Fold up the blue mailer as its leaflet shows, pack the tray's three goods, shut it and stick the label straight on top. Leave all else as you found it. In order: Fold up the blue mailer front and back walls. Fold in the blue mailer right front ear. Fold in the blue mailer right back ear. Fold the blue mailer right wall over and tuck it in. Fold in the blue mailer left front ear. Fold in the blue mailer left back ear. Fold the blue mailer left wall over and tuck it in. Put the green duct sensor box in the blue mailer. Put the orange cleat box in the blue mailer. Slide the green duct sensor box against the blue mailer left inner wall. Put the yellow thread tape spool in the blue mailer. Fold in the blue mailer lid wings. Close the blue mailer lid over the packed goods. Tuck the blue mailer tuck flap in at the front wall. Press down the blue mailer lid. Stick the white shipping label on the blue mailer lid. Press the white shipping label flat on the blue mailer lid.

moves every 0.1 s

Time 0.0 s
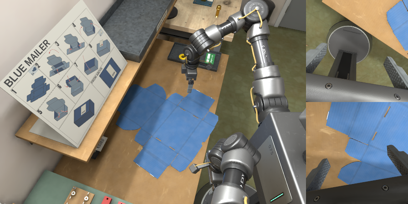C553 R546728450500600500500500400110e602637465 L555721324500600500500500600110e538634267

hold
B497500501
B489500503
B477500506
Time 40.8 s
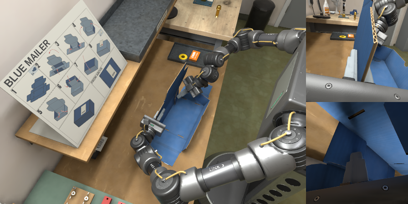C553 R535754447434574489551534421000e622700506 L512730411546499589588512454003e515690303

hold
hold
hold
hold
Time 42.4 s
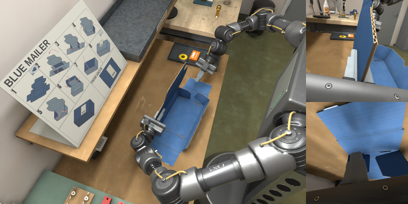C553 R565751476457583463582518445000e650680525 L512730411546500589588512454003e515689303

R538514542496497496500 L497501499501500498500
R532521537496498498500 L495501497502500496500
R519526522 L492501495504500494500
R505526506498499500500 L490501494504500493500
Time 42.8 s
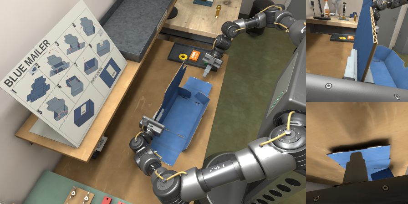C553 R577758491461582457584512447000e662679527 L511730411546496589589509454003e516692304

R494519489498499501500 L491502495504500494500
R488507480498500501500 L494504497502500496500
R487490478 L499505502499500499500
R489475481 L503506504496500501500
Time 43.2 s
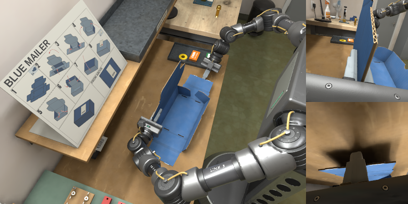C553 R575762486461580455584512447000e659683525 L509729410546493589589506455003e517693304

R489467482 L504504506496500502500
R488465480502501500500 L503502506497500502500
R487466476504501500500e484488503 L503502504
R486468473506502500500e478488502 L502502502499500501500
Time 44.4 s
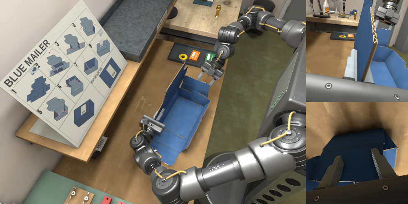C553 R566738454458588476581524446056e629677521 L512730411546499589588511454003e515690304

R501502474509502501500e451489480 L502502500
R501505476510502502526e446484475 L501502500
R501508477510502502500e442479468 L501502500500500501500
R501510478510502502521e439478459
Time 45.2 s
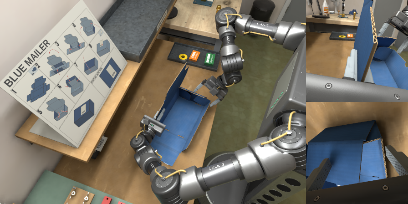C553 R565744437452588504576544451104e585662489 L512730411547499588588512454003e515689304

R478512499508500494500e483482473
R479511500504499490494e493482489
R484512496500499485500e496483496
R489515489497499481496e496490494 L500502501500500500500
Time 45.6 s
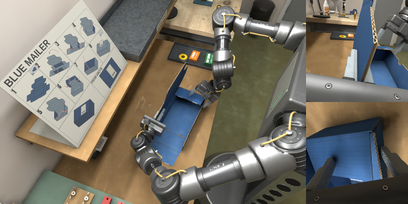C553 R559747436460591512579541455088e579655481 L512730411546500589588512454003e515689304

R495521489496498480500e497500495
R500523493496498481520e499510496
R507519498498496487500
R511511501499495494500
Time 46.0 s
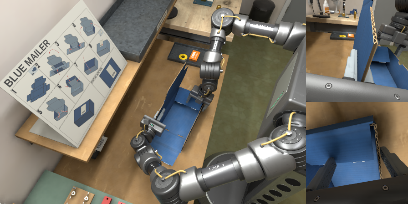C553 R558755433485599508588517456091e578657479 L512730411546500589588512454003e515689304

R510505502
R504502502500498500500
hold
hold
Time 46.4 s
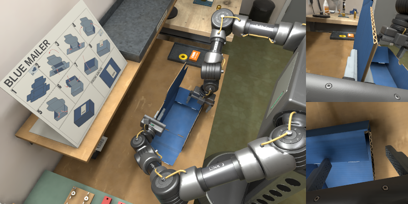C553 R560757433486599507590516460104e579657480 L512730411546500589588512454003e515689304

hold
hold
hold
hold
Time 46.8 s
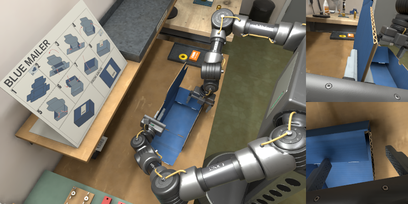C553 R560756433485599507590516460105e579657480 L512730411546500589588512454003e515689304

R503501504501494500506
R505502508503488500500
R506503511505483501500
R503503513505481501500
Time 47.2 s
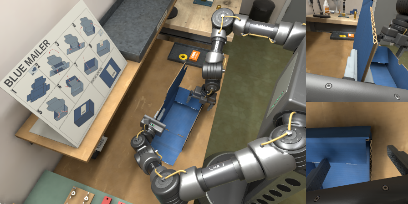C553 R561757436484598509595518473110e579657481 L512730411546500589588512454003e515689304

R502503514506480501500
R501502514506480501500
R501502513506480501500
R499502513507480501500
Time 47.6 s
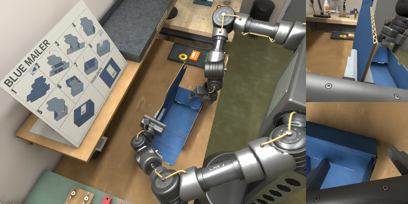C553 R562758440479597510598521498110e581657484 L512730411546500589588512455003e515689303

R498502514507480501500e501493502
R496501513507481501500e500492502
R496500513508481500500e501496501
R495500513508481500500e502498503
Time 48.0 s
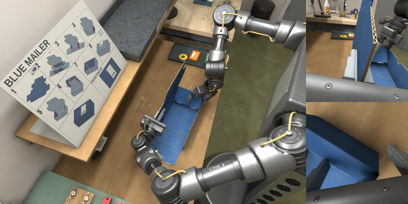C553 R561758445474596513593521530110e581655485 L512730411545500589588512455003e515689303

R495500513508480500500e502496504
R495501512508481500492
R493500509508481500500
R491499507508481500482e504506505
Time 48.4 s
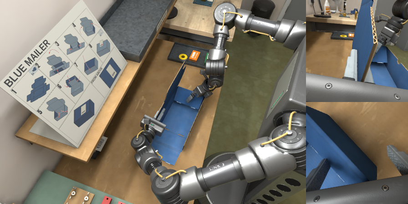C553 R559758449469594516581517556105e582653486 L512730411545500589588512455003e515689303

R490499506509481499500e503508504
R490499506509481499490e501503500
R488498505509481499500
R488497504509481499488
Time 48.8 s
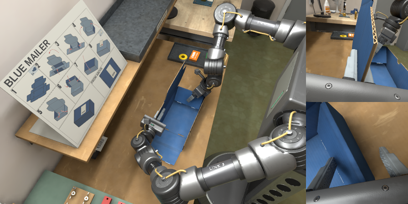C553 R555757451465592518563509577082e583654487 L512730411545500589588512455003e515689304

R488498501508483500500
R488499499507486500481
R488501495507491501500
R489503493507496501485
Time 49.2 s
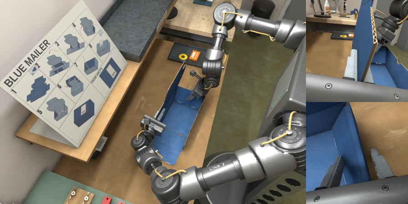C553 R551756451462590519547501588052e581653484 L512730411545500589588512455003e515689304

R493508497510499498500
R497511505514500495486
R500511508513501495500
R500508506509501496482
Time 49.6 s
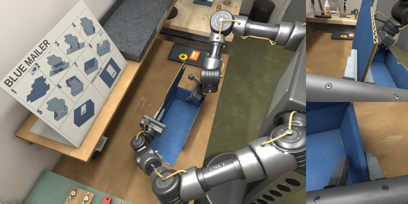C553 R550758452464588532545486588032e575655473 L512730411545500589588513455003e515689303

R501506508506501497500
R502504509
R502501509
R502499508
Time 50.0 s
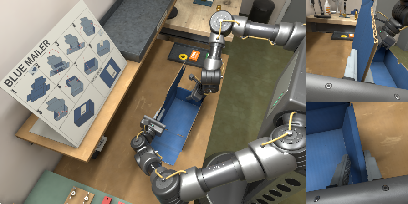C553 R550757452463587533543485589025e576655474 L512730411545500589588513455003e515689303

R501500507
hold
hold
hold
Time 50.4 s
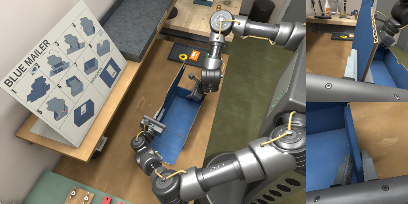C553 R550757453464587534543483588019e576654474 L512730411545499589588513455003e515689303

R500505503504503497497
R500509502
R499513502
R499518502
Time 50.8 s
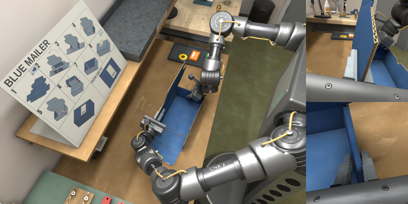C553 R551758454466586537544481588020e575655472 L512730411545500589588513455003e515689304

R499522502501501499500
R500524502e499518492
R500526502e498518491
R500524501502502499508
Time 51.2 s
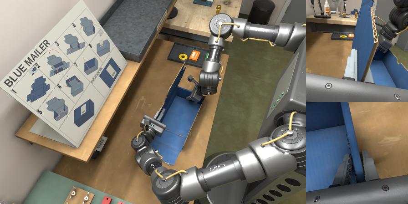C553 R551762454467587535543481588022e576658473 L512730411545500589588513455003e515689304

R499523501
R498501501500500500500 L498502501500500500500
hold
R496499502 L498502501
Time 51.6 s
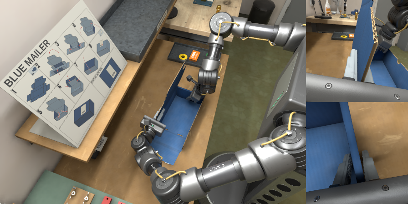C553 R551762454469589533543482589021e576657475 L512730411545500589589513456003e515689303

hold
hold
R499500500503501502510
R499498500504502503514
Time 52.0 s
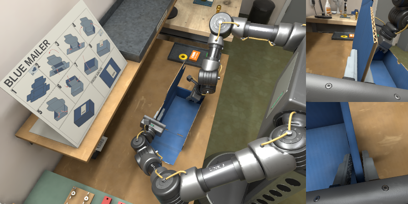C553 R551762454468589534543482589021e576657474 L512730411545500589589513456003e515689303

R498496500501502504500
R498496498497502506512
R498496498491501508500e514505529
R498495497487501509500e522508543
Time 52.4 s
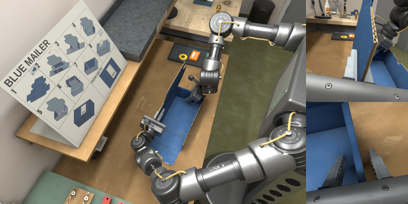C553 R550760454462587531546488588045e577657477 L512730411545499589589513455003e515689303

R499496499489501506500
hold
R499500499
hold
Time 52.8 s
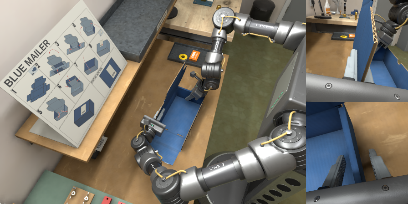C553 R550759453458588523547499588045e582659486 L512730411545499589589513455003e515689303

hold
L499502500499500500500
R500501501500499500485
R499500500
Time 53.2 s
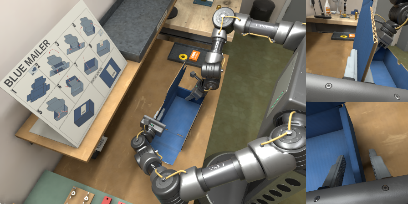C553 R550759453458588523547499588045e582659486 L512730411545500589589513455003e515689303

R499500500499499500470
R500500500499499500500
R500500500499499500473
R500500500
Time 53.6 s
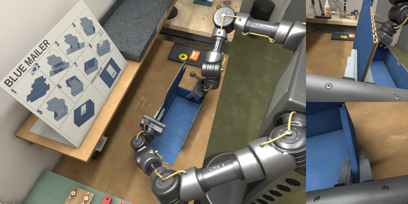C553 R550759453457588522545500589010e583659487 L512730411545499589589513455003e515689303

R499500500500499499500
R499500500500499499500
hold
L500502500
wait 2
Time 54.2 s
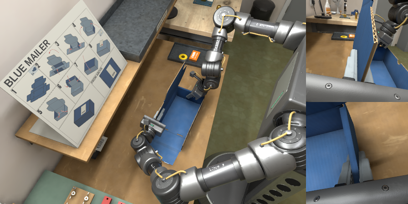C553 R550759453458588521545500590009e583659487 L512730411545499589589513456003e515689303

L500502500500500500522
L498502497499500500523
R500500500499499500500 L488501480498500498500
L478498462497499496500
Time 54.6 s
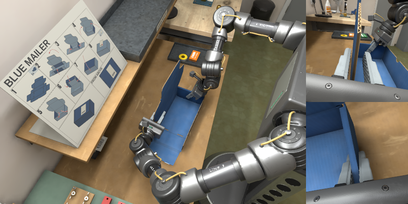C553 R550759454457588520544500590009e583659488 L509731407545500590589510456026e515689302

L475496452497498495500
L481496454495498497494
L494500465492497500500
R500500500500500500500 L508503478488495504489
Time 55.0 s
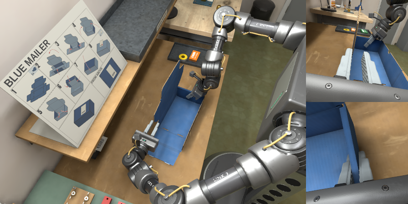C553 R550759453458588520544500590009e584658488 L504730390541507591591504459014e517684289

L521507487485493507500
L526508489483493509486e502465472
L528508490483493510500e503470477
L528508490483493510500e504474480
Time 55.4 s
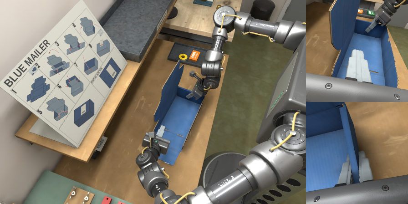C553 R550759453458588521544500590009e584658488 L513733386529531590594507467000e518671279

L529509490483493510500
L531509489483493510500
L536511489484494510500
L542513489484494511500
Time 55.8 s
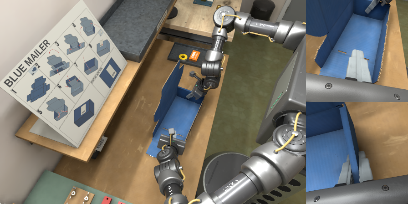C553 R550759453458588520544500590009e584659488 L527737382516553583596513474000e520665272

L548515489485494511500
L550518489485494512500e498510505
L539525489487496510500e496516513
L521532491488497509500
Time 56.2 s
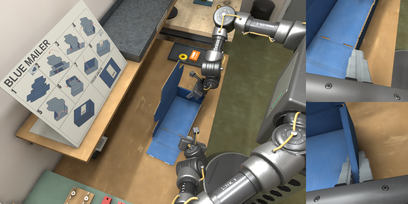C553 R550759453458588521544500590009e584658488 L543744379503568573595521477000e520669273

L497535496489499507500
L479531504490500505500
L468520515491500504500
L467509525492499504500
